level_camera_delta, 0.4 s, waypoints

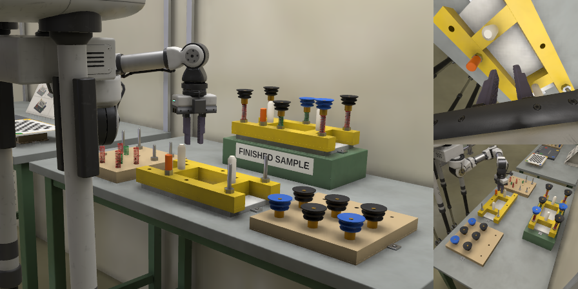R -55 290 1432, 0 100 -1, 92 0 39, 26. Base. Camera 407, 0 21 98, 100 -2 0

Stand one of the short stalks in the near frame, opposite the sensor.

R425502635501500500500 B500500500
